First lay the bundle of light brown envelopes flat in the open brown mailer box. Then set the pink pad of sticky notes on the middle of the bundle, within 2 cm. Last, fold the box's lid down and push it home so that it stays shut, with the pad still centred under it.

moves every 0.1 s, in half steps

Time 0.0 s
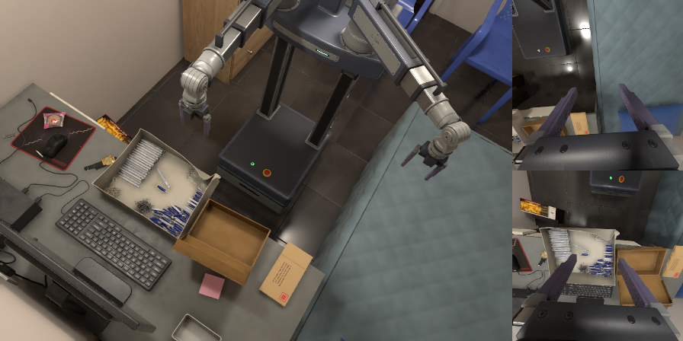C563 R483789432500600500585500447080e495726454 L675789405500600500585500447080e665726428

R498498501 L498498501
R491498505 L487498498499498503500
R481498511498504501500 L470498497498494508500
R465498523496506505500 L444496492497488518500
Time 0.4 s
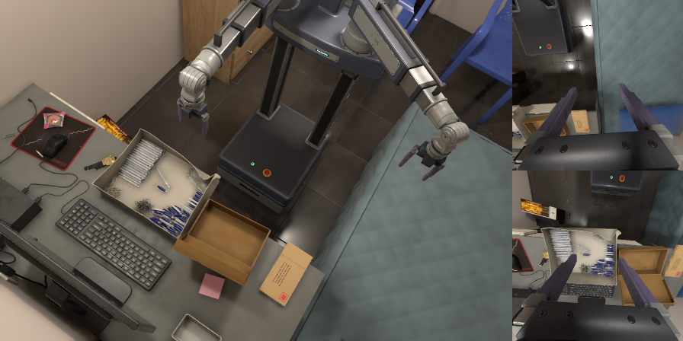C563 R481789433499600499584500446080e494726455 L672789404496600499586503449080e664726428

R451498534495508508500 L420494487495482526496
R436498545493510509500 L405490482495478531500
R427496553494514510500 L398484482493478532494
R423496558493516511500 L401480478493478535500
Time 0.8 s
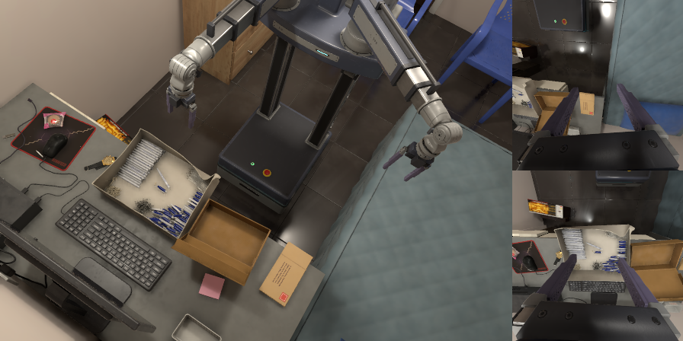C563 R469789442493600496579503439080e488726464 L653787400477597494590519461074e660726428

R425496561493516511500 L402476477493476535500
R427496562493514511500 L406472472493476535500
R429494564493514511500 L408468471493476535497
R429492564491516512500 L412462469493478535500
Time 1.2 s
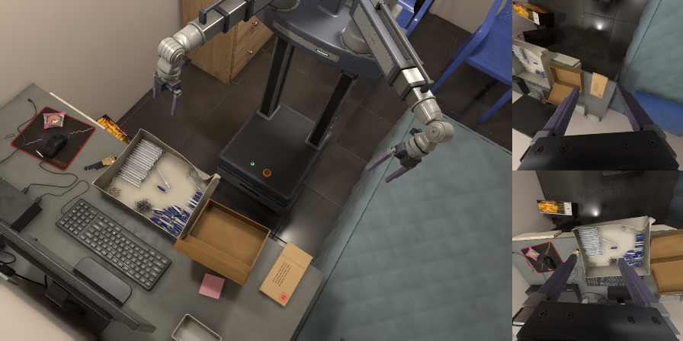C563 R454788454485599491573505431080e481726476 L635782395457589484589538475071e655726429

R430492565492516514500 L413460468494478536500
R432492566492516514500 L419456467493476535500
R434492569494516513500 L421454466493476535497
R438490572493516511500 L428450466493476535500
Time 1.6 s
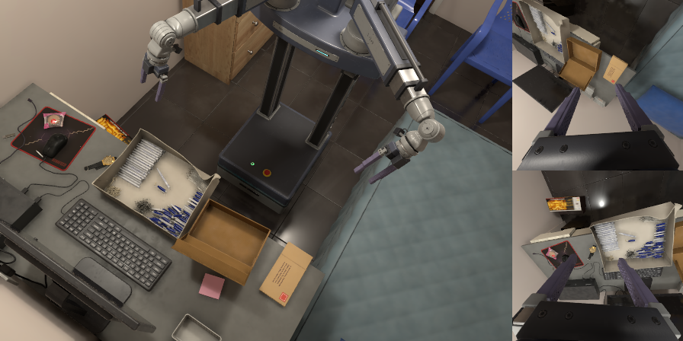C563 R442787466477597489565507424080e475726490 L621775389443578473582555485068e650726430

R441488573491516512500 L435446465493478535500
R446488577491516512500 L440444461493478535500
R449486579494516513500 L444442461493476535496
R451486583494516513500 L447440462493476535500
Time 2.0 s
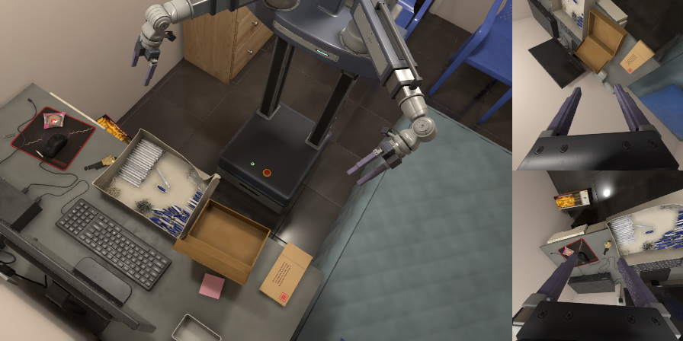C563 R430785482466593486555507417080e472726504 L607764380431560459567574495064e645726430

R451486583492516514500 L451438464493476535500
R456486582491518512500 L456438466493476535500
R460484585492518514500 L461436465493476535497
R463482587492518514500 L468436466493476535500
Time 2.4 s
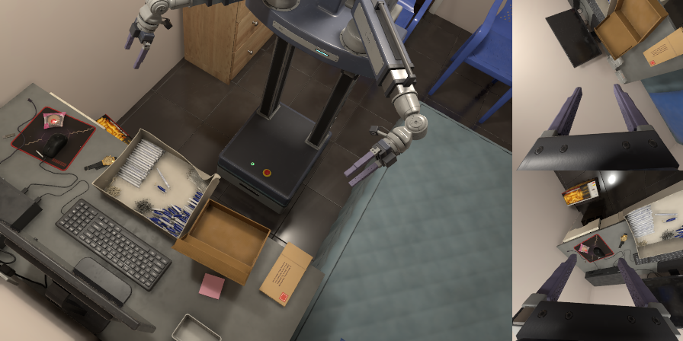C563 R422782499457589485544506410080e471726518 L599752373427541445548588501061e641726432

R466480588492518514500 L477434465493478535500
R469480588492518514500 L483434468493478535500
R473480588490518515500 L487434470493476535497
R479480589490518515500 L491438473493476535500
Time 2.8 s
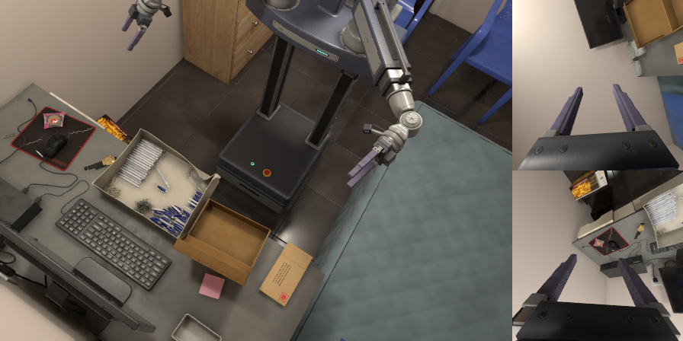C563 R416779516447583485532504405080e472726532 L595740367430521432527596503058e637726434

R482480590492518514500 L494438474492476533500
R485480584493518511500 L498440473493478532500
R488482570493516511500 L503446477494480529500
R492486553495512508500 L506456483495484524500
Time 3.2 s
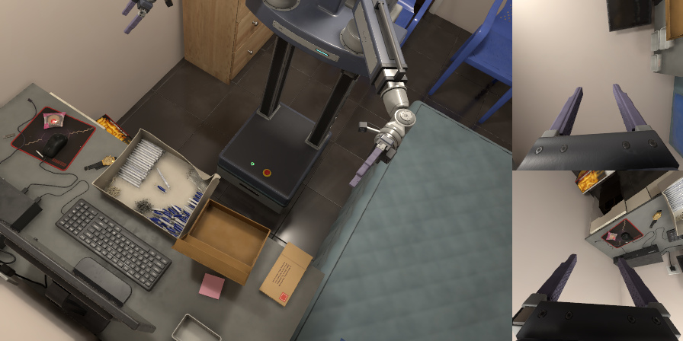C563 R413776530440579487522501403080e475726544 L595730363437506423508600502058e632726436

R495490535497508507500 L506470490496488516497
R498492520 L501482495498492508497
L500492496499496503497
hold
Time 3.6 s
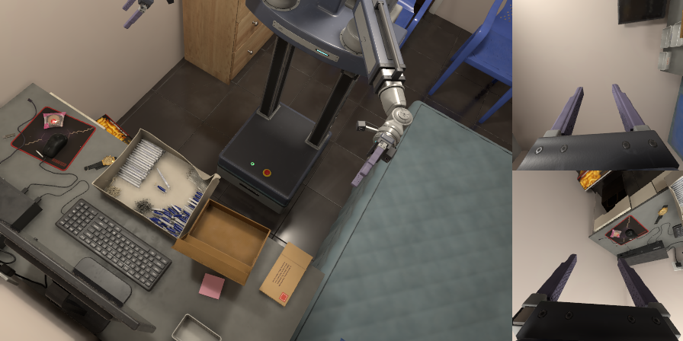C563 R413774536437576488519500402080e477726548 L596727361441500419500600500055e631726437

L502498499
hold
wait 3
R500502500 L500502500
R500508500e500510500 L500508500e502510499
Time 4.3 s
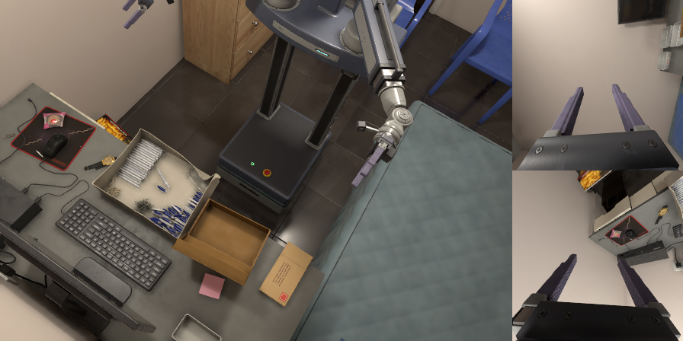C563 R413775536437577488519500402080e477726548 L596727361441500419500600500055e631726437

R500516500e500518500 L500516500e502518499
R500524500e500526500 L499524498e501526497
R499532498e500534500 L499532498e501534497
R499538498e500540500 L500538500e502540499
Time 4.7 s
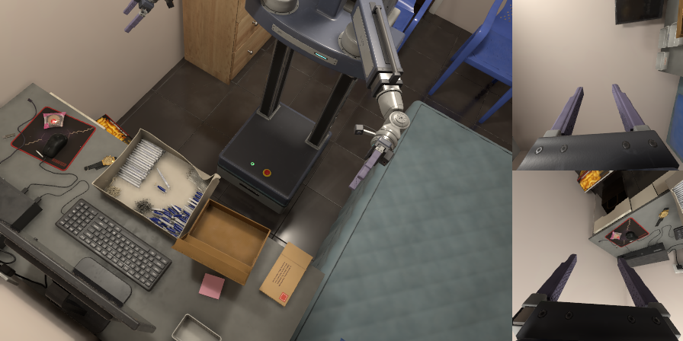C563 R412780536437577488519500402080e476731548 L596732361441500419500600500055e631731437

R500544500e499544498 L500544500e502544499
R500550500e497546499 L500550500e502546499
R500558500e495548499 L500556500e502548499
R500562500e492548498 L500560500e502548499
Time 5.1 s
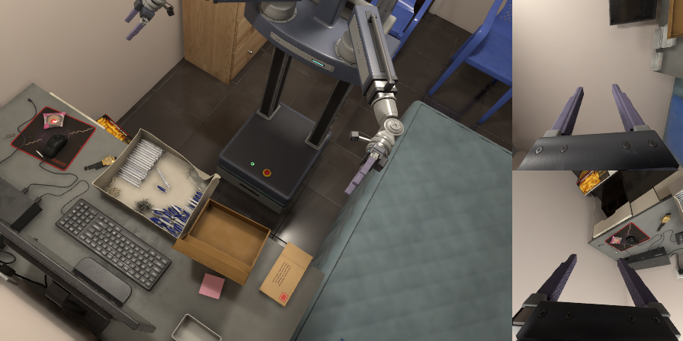C563 R412790536438578488519500402080e476740548 L596742361441501419501600501055e631740437

R500558500e495548499 L500558500e502548499
R500556500e497548499 L500554500e502548499
R502552499e500548500 L500550500e502548499
R502556499e500548500 L499552498e501548497
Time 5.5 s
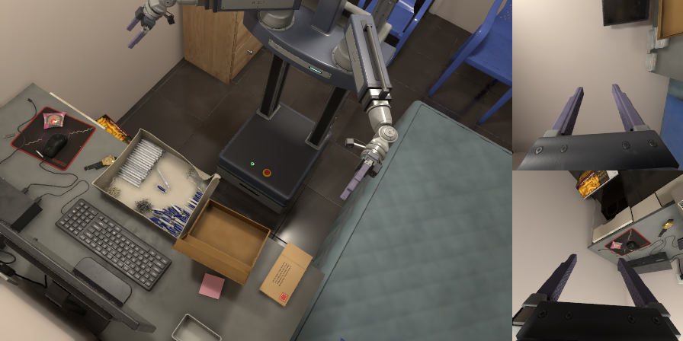C563 R413800536438578488519500402080e476750548 L596753361441502419501600501055e631750437

R500554500e500548500 L499552498e501548497
R499554498e497548499 L500552500e502548499
R500554500e500548500 L500552500e502548499
R500554500e500548500 L502552499e502548499
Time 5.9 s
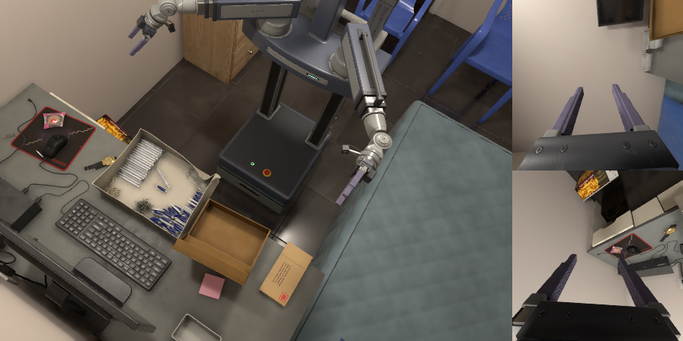C563 R413810536438578488519500402080e476760548 L596763361441502419501600501055e631760437

R500556500e498548501 L502552499e502548499
R500556500e497548499 L500552500e502548499
R500556500e497548499 L500554500e500548500
R500556500e497548499 L500554500e500548500
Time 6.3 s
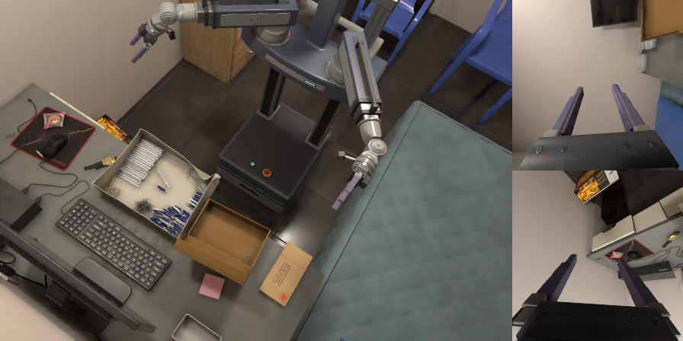C563 R413819536438578488519500402080e475770548 L596771361441502419501600501055e631770437

R500554500e500548500 L500552500e502548499
R500554500e500548500 L500550500e502548499
R500554500e500548500 L499552498e501548497
R500556500e497548499 L499554498e501548497
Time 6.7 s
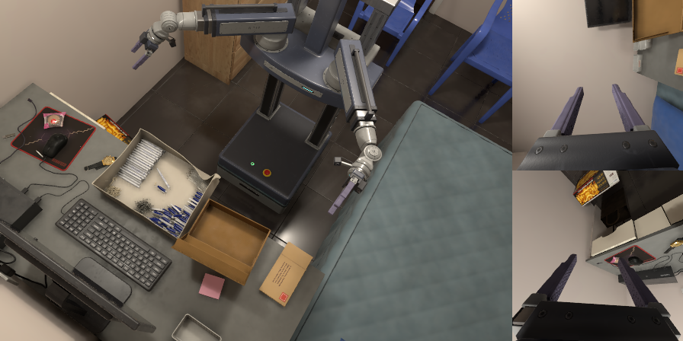C563 R413830536438578488519500402080e476780548 L596783361441502419501600501055e631780437

R500556500e497548499 L500554500e502548499
R500556500e497548499 L500554500e502548499
R500556500e499548498 L500552500e502548499
R500554500e500548500 L500552500e502548499
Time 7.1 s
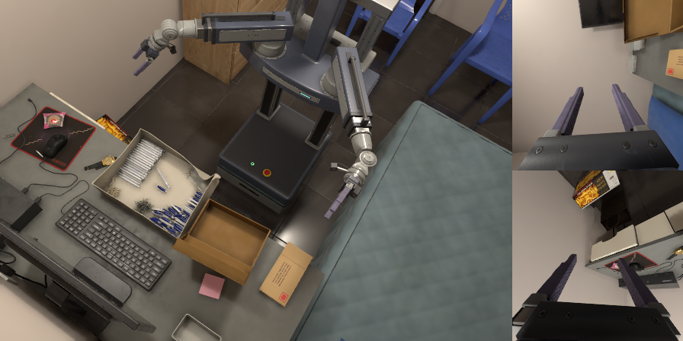C563 R413840536438578488519500402080e475790548 L596793361441502419501600501055e631790437

R500554500e500548500 L500550500e502548499
R502554499e499548498 L500552500e502548499
R501552497e500548500 L500550500e502548499
R499554498e499548498 L500552500e502548499
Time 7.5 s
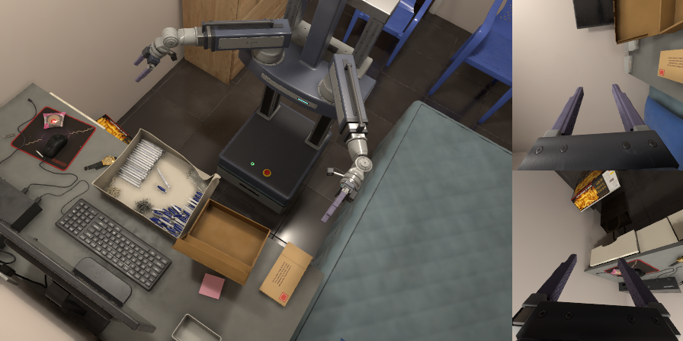C563 R413850535438578488519500402080e476800548 L596803361441502419501600501055e631800437

R500556500e497548499 L500554500e502548499
R500554500e498548501 L500552500e502548499
R500554500e500548500 L500550500e502548499
R500554500e500548500 L502552499e502548499
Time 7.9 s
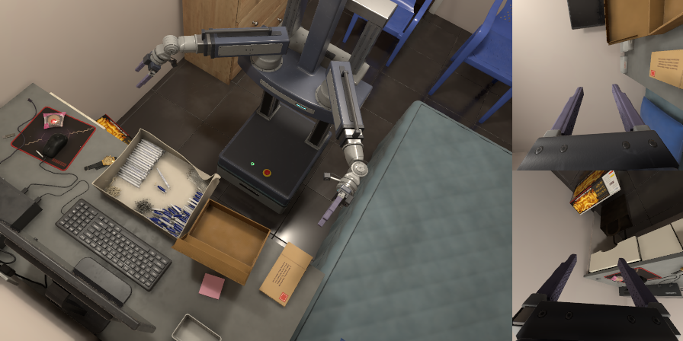C563 R413859536438578488519500402080e476810548 L596811361441502419501600501055e631810437

R500554500e498548501 L501552497e501548497
R500552500e500548500 L499550498e501548497
R500548500e503548501 L500546500e500548500
R500540500e507548500 L500538500e500548500
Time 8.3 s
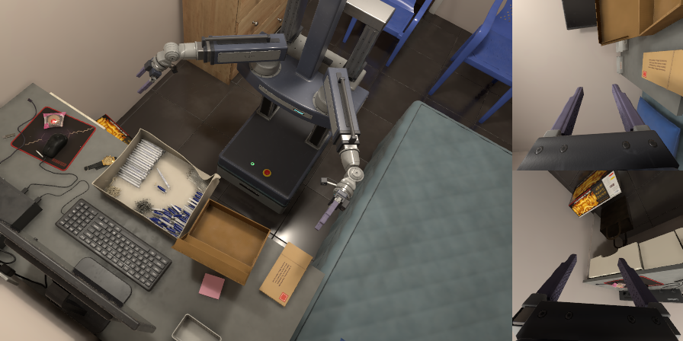C563 R413870536438577488519500402080e476820548 L596822361441501419501600501055e631820437

R500532500e505538501 L500530500e502538499
R500522500e503526501 L500522500e500526500
R500514500e500516500 L500514500e500516500
Re500508500 Le502508499
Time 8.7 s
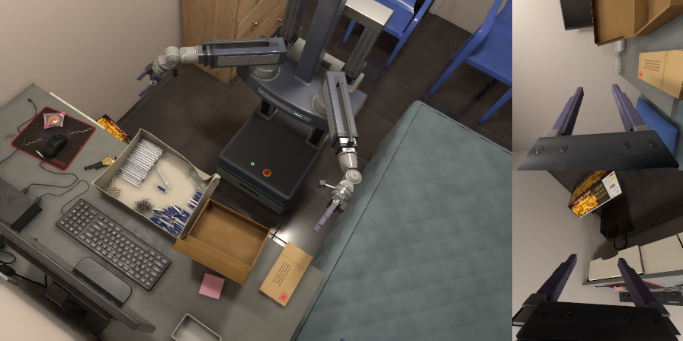C563 R413874536437577488519500402080e476826548 L596826361441500419500600500055e631826437

hold
hold
R500500500 L500500500
R500508500e500508500 L500506500e502508499
R500518500e500520500 L500518500e502520499
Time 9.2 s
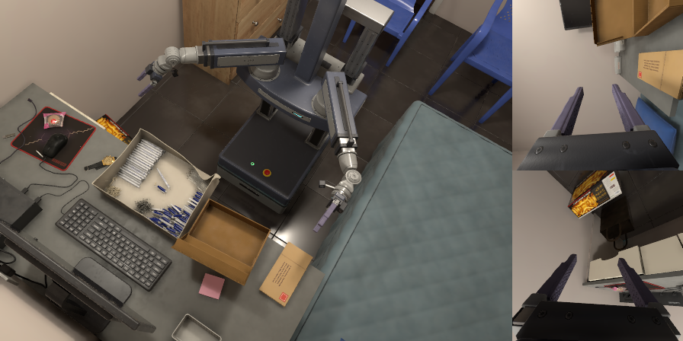C563 R413875536437577488519500402080e476826548 L596827361441500419500600500055e631826437

R500532500e500534500 L500530500e502534499
R500542500e500542500 L500542500e502542499
R500552500e497548499 L500552500e502548499
R499560498e492550498 L500560500e502550499
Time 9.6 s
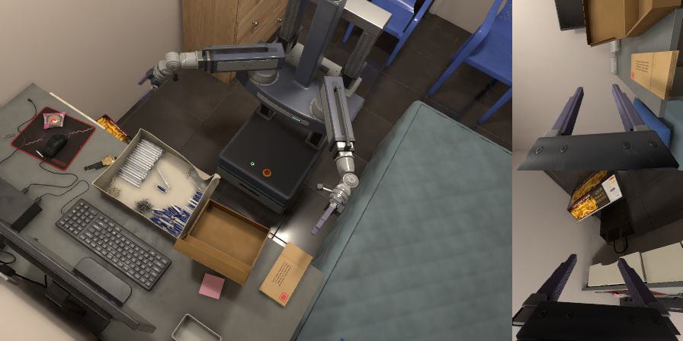C563 R413882536437577488519500402080e476834548 L596835361441501419500600500055e631834437

R499560498e493550497 L500558500e502550499
R500558500e496550498 L500556500e502550499
R502554499e500548500 L499552498e501548497
R502556499e500548500 L500554500e501548497
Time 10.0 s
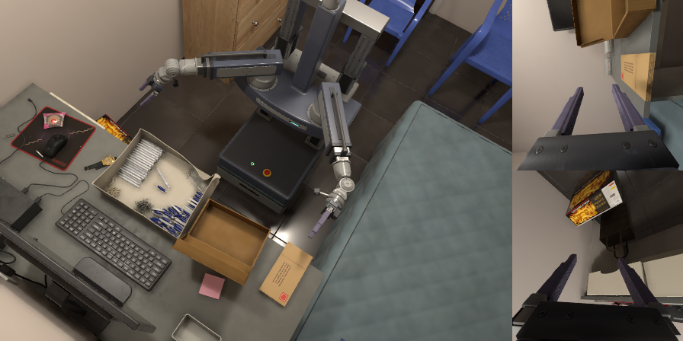C563 R413894535438578488519500402080e476844548 L596847361441502419501600501055e631844437

R500554500e499548498 L500552500e502548499
R500554500e498548501 L500552500e502548499
R500552500e500548500 L499550498e501548497
R500554500e500548500 L500552500e502548499
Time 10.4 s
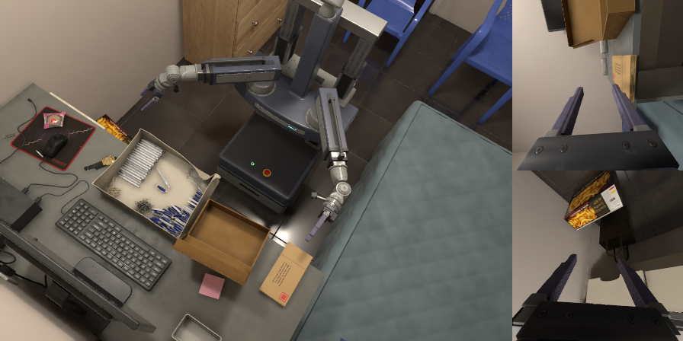C563 R413904536438578488519500402080e476854548 L596857361441502419501600501055e631854437

R500556500e497548499 L500552500e502548499
R500556500e497548499 L500552500e502548499
R500554500e497548499 L500552500e502548499
R500552500e500548500 L500552500e502548499
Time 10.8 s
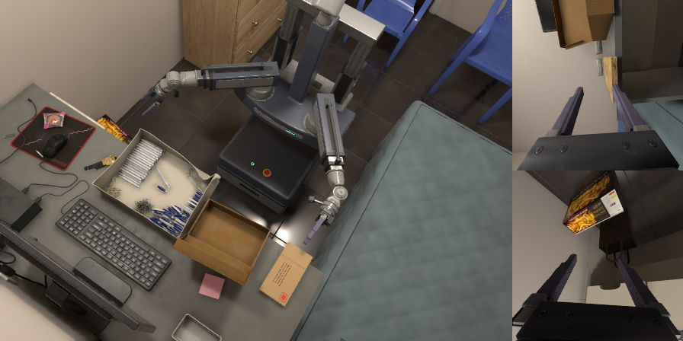C563 R413914536438578488519500402080e476864548 L596867361441502419501600501055e631864437

R500552500e500548500 L500550500e502548499
R500548500e503548501 L500546500e502548499
R500540500e505546501 L500538500e502546499
R500526500e504532500 L500526500e502532499
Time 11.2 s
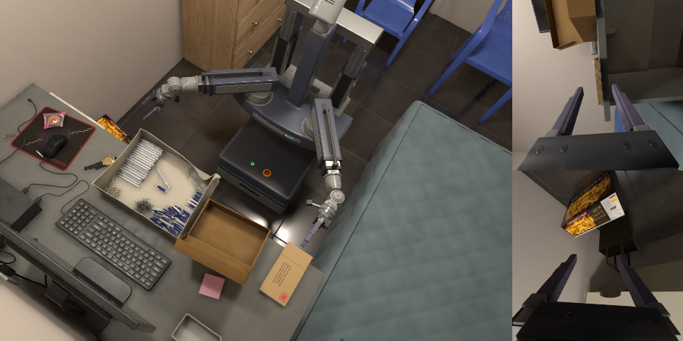C563 R413922536437577488519500402080e476874548 L596874361441501419500600500055e631874437

R500512500e502514499 Le501514497
Re500502500
hold
hold
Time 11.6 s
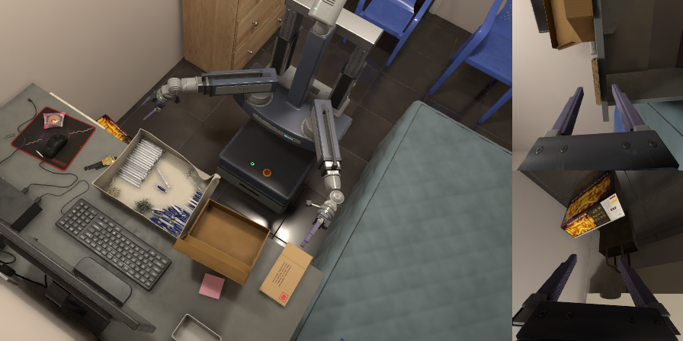C563 R413924536437577488519500402080e476876548 L596876361441500419500600500055e631875437

L486500480
L472500461
L466500451
R500498500 L470498457
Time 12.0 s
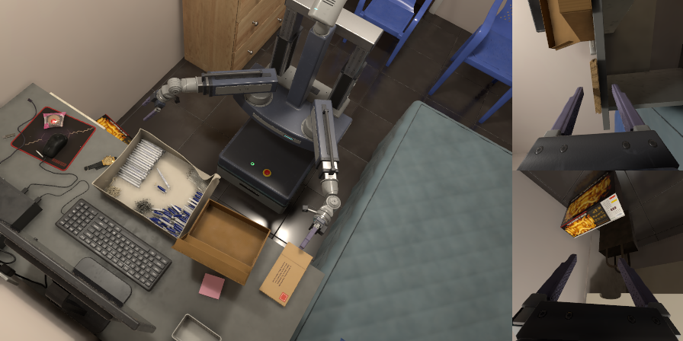C563 R413924536437577488519500402080e476876548 L591876355441500419500600500055e628876431

L482498474
hold
hold
L501498502500500500460
L500498500500500500460
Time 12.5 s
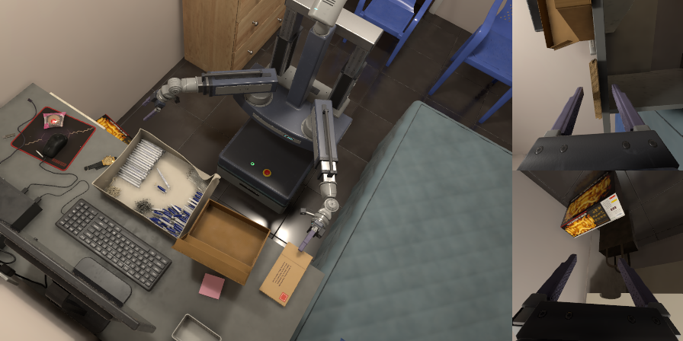C563 R413924536437577488519500402080e476876548 L589876352441500419500600500055e626876428

L500498500500500500460
L500498500500500500460
L500498500500500500460
hold
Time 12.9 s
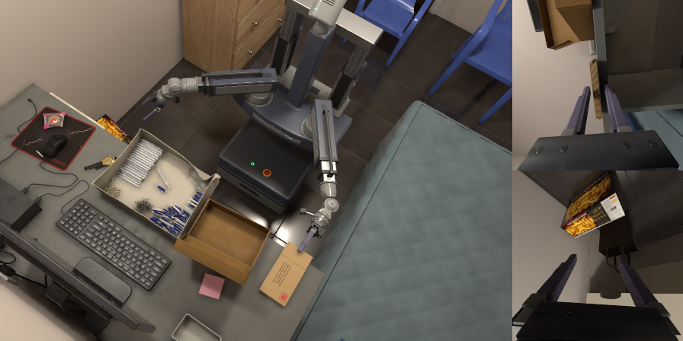C563 R413924536437577488519500402080e476876548 L589876352441500419500600500028e626876428

hold
hold
hold
hold
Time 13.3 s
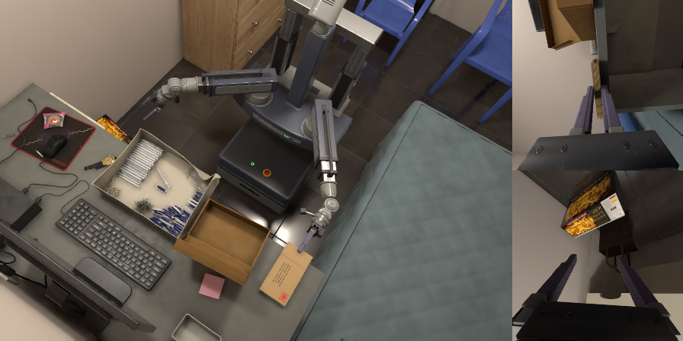C563 R413924536437577488519500402080e476876548 L589875352441499419500600499014e626876428

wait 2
R499496498
R499490498e500492500 L499494498e500492500
R500480500e500480500 L499484498e500480500
R500466500e500468500 L500468500e500468500
R500456500e500458500 L500456500e500458500
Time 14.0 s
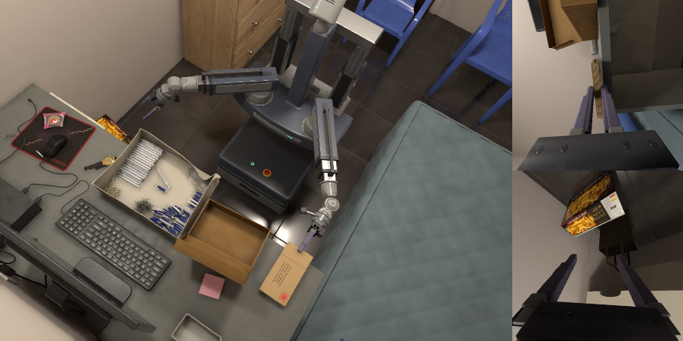C563 R412921536437577488519500402080e476873548 L589873352441500419500600500014e626873428

R500448500e503452501 L502446499e500452500
R500440500e507450500 L502438499e502450499
R500436500e510450501 L500434500e500450500
R502436499e508450502 L500436500e500450500
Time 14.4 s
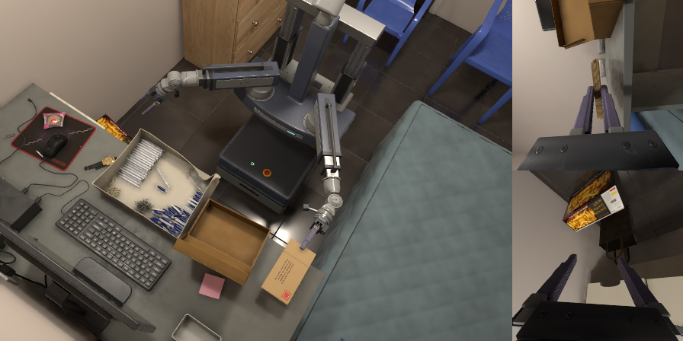C563 R412910536436576488519500402080e477863548 L589862352441499419500600499014e626863428

R500442500e504452500 L500442500502500499500e500452500
R500444500e500452500 L500444500e500452500
R500442500e503452501 L500442500e500452500
R500440500e503452501 L500442500e500452500
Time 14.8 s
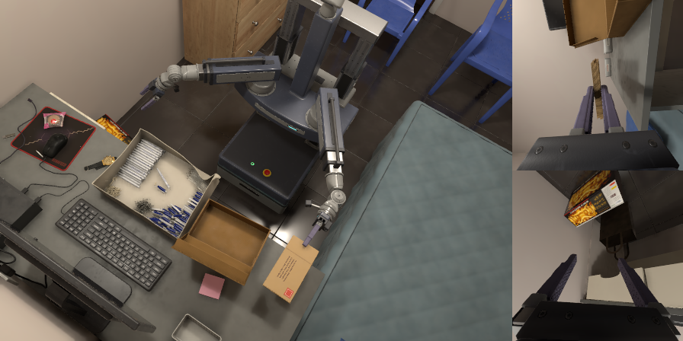C563 R413900536436575488519500402080e477853548 L589852352441499419499600499014e626853428

R500442500e503452501 L500444500e500452500
R500442500e500452500 L500444500e500452500
R500444500e500452500 L500444500e500452500
R500444500e500452500 L500446500e500452500
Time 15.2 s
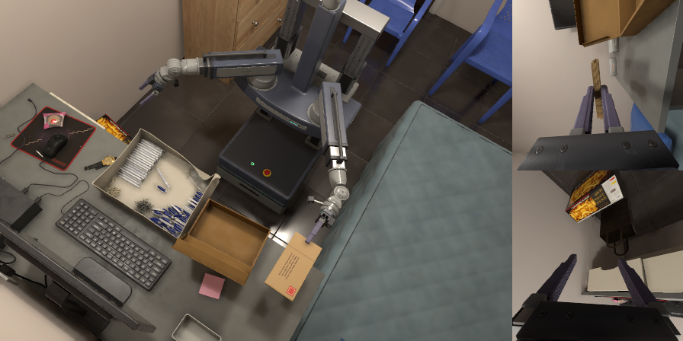C563 R413890536435575488519500402080e477843548 L589842352441499419499600499014e626843428

R500442500e502452499 L500442500e500452500
R500444500e502452499 L500444500e500452500
R500442500e500452500 L500444500e500452500
R500440500e503450501 L500442500e500450500
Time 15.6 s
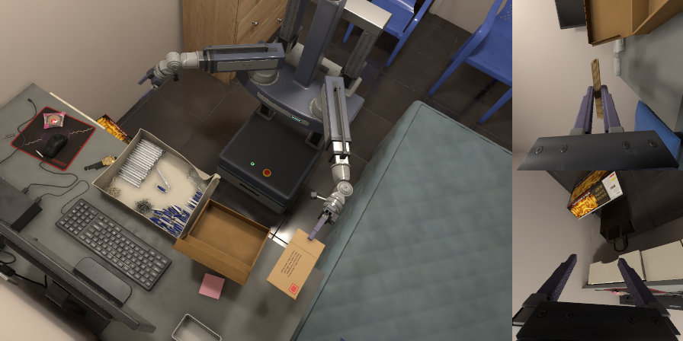C563 R413880536436576488519500402080e477833548 L589832352441499419499600499014e626833428

R500442500e502452499 L500444500e500452500
R500444500e500452500 L500444500e500452500
R500444500e500452500 L500446500e500452500
R500448500e497452499 L500450500e500452500
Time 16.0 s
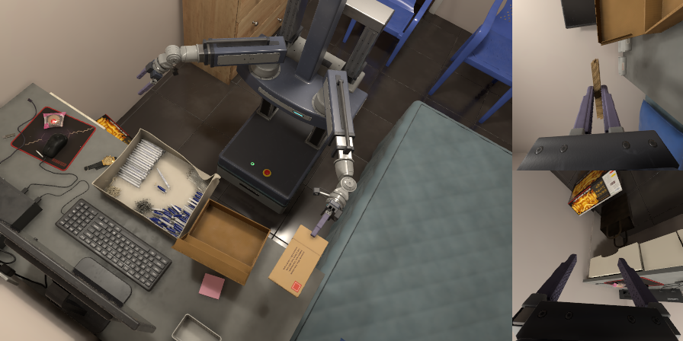C563 R413870536436576488519500402080e477823548 L589822352441499419499600499014e626823428

R500456500e495452499 L500458500e500452500
R500468500e495466499 L500468500e500466500
R500482500e497482499 L500480500e500482500
hold
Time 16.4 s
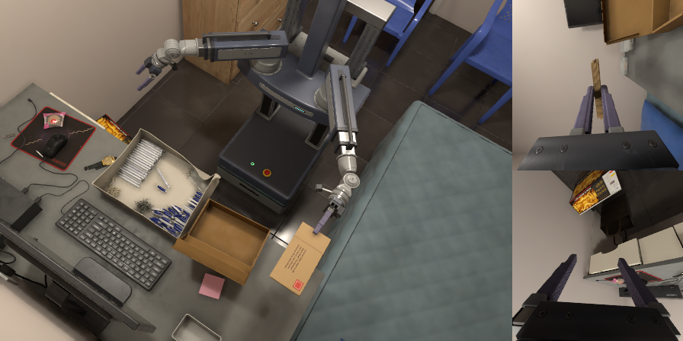C563 R413864536437577488519500402080e476815548 L589816352441500419500600500014e626815428

hold
hold
hold
L482496506498508501500
L462494511497516502500
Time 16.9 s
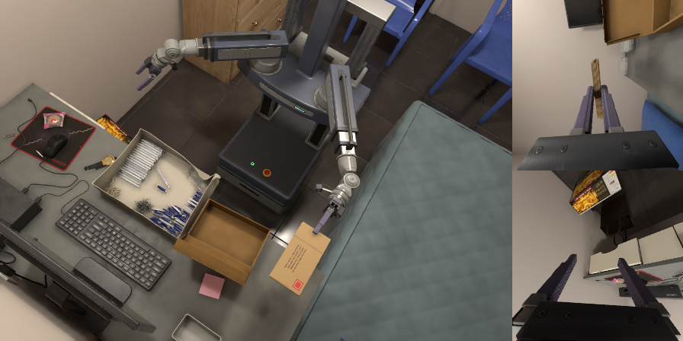C563 R413864536437577488519500402080e476816548 L588816352440500420500600500014e626816427

L438492516497526502500
L422490521497532502500
L420492522496538500500
L427496522495540499500
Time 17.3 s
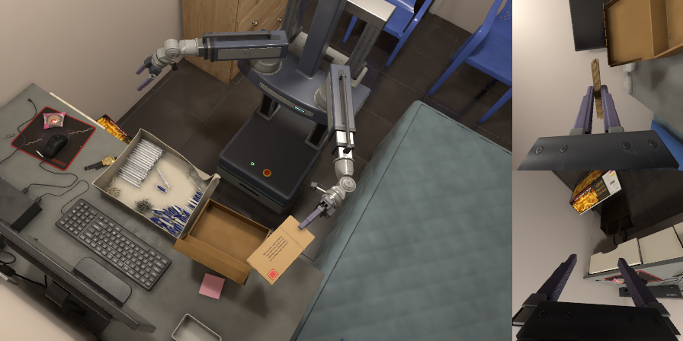C563 R413864536437577488519500402080e476816548 L576815356427498431499600498014e622816422

L445502517496540498500
L459508513497538495500
L476514510498538492500
L485518509497538490500
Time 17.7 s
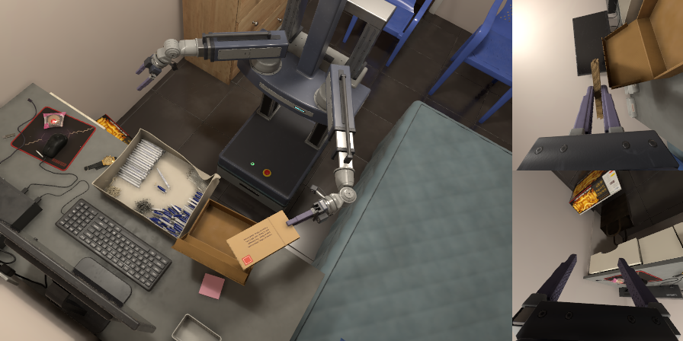C563 R412864536437577488519500402080e476816548 L565816359410501456503600496014e622816411

L491520508498538489500
L489522509498538489500
L485526509500538488500
L478528513502538487500
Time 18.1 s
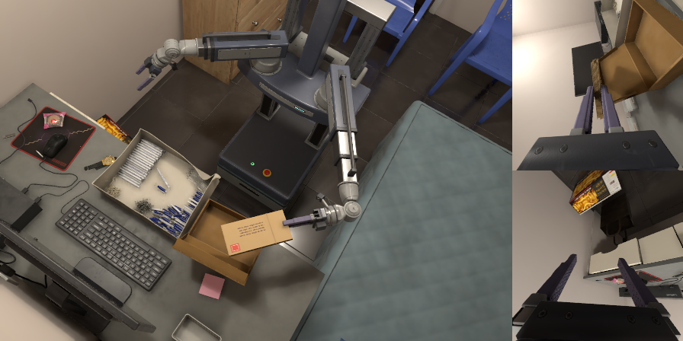C563 R413864536437577488519500402080e476816548 L563821361402508481510599494014e624816398

L458530523503536486500
L439532530505536485500
L424534533504536484500
L428534527504536484500
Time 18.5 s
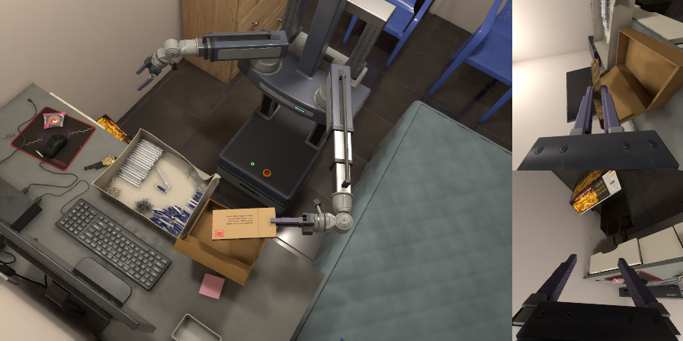C563 R413864536437577488519500402080e476816548 L552828366402519506519598493014e615816387

L442532512504536484500
L460528491502536485500
L469526472502536485500
L470526462501536486500
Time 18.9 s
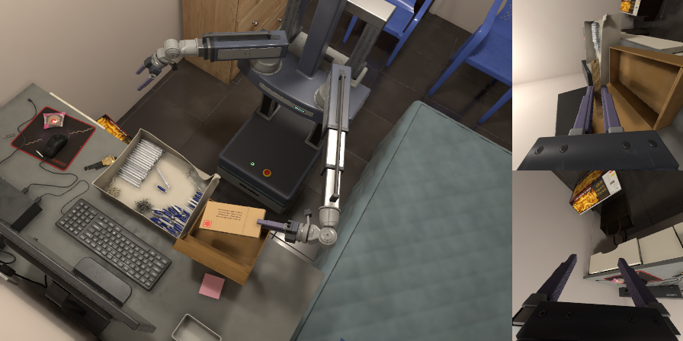C563 R413864535437577488519500402080e476816548 L543834366409529531527596489014e603816371

L471528459500530484500
L473530467499524482500
L479530485497514483500
L483530499494506485500
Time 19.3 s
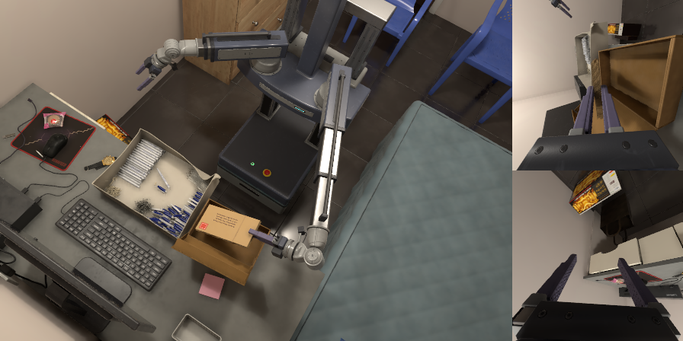C563 R412864535437577488519500402080e476816548 L537840359420539546536592483014e592816355

L484528508492500486500
L481528511492500486500
L483526510495500487500
L485522509496498489540
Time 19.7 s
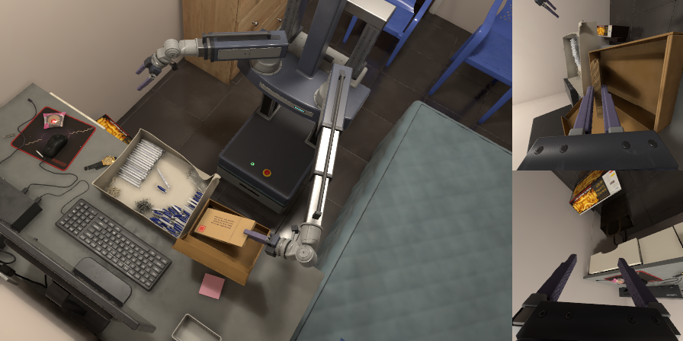C563 R412864536437577488519500402080e476816548 L534846361425549544544587479014e587816358

L490514506498498492540
L496506505498500497540
L500500500500500500540
L502498499500500500540
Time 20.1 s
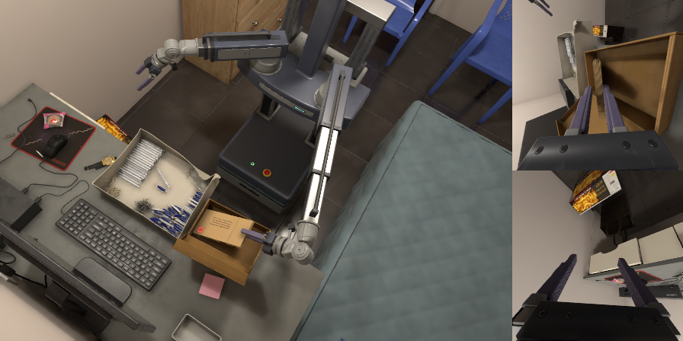C563 R412864536437577488519500402080e476816548 L532848362426552542547585478020e585816359

L502498499500500500540
L502498499500500500540
L500498500500500500537
hold
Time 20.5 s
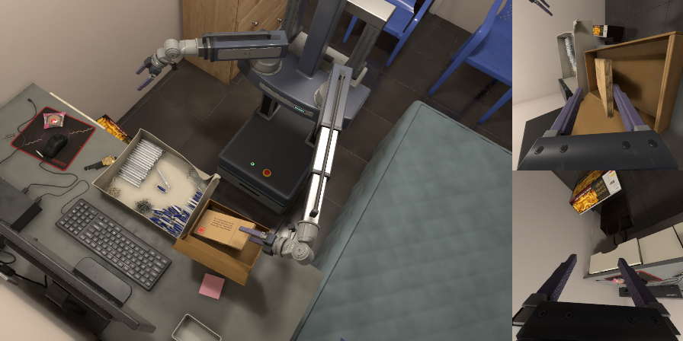C563 R412864536437577488519500402080e476816548 L532848361426552542548585478056e585816359

hold
hold
hold
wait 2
L500512500494496494500
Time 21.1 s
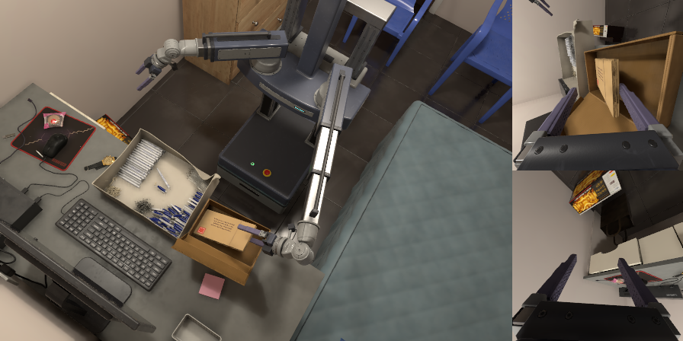C563 R412864536437577488519500402080e476816548 L532848361426552542547585478080e585816359

L502526499488492488500
L501538497484488484500
L501544497479486480500
L497546499478486478500
